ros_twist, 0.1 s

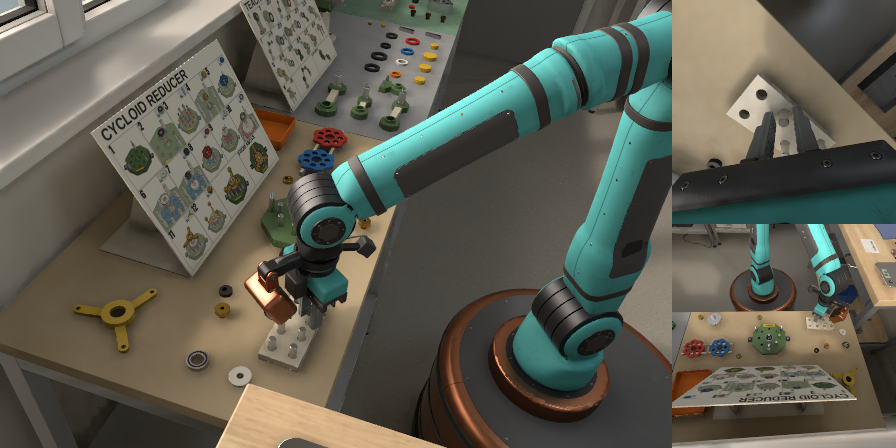R 570 272 765, 0 0 -100, -77 64 0, 23. Camera 461 851 1465, 11 -76 -64, -97 -23 10

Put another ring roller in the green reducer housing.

twist: {linear: {x: 0.003, y: 0.001, z: 0.000}, angular: {x: 0.00, y: 0.00, z: 0.00}}
gripper: {position: 0.000}
